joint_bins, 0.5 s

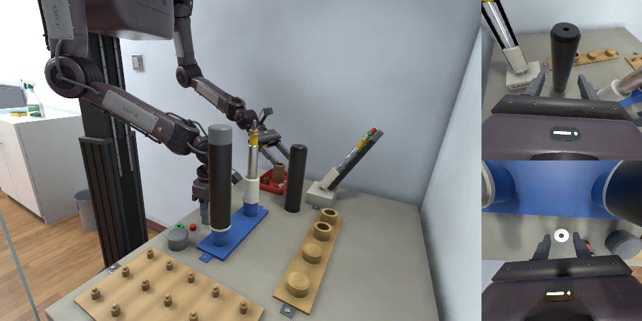R joints -6 3 -19 71 -3 -64 28, 358 -132 17, 0 0 -100, -10 -99 0, 44. L joints -2 14 -24 77 -12 -7 9, 534 67 157, 73 -46 -50, -53 -85 0, 66. Torso joints 928. Base. Camera 617 -699 420, -27 90 -34, 96 29 3

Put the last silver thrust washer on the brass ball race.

132 127 127 117 129 135 128 103 128 128 128 128 128 128 128 153 128 128 128 128
